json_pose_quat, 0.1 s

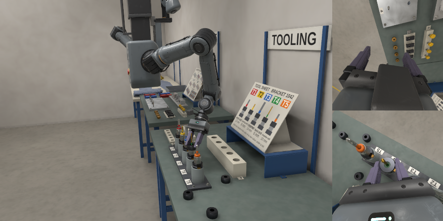R 161 -514 967, -48 -39 -78, -64 77 0, 40. L 100 581 1108, 0 0 -100, 91 -41 0, 94. Base. Camera -149 -1667 1446, 16 96 -25, 98 -18 -5
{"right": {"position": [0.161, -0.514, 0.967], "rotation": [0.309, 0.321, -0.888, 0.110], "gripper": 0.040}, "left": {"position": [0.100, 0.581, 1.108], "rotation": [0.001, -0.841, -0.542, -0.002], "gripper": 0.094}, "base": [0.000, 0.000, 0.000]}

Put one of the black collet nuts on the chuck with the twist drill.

{"right": {"position": [0.160, -0.516, 0.966], "rotation": [0.308, 0.321, -0.889, 0.111], "gripper": 0.051}}
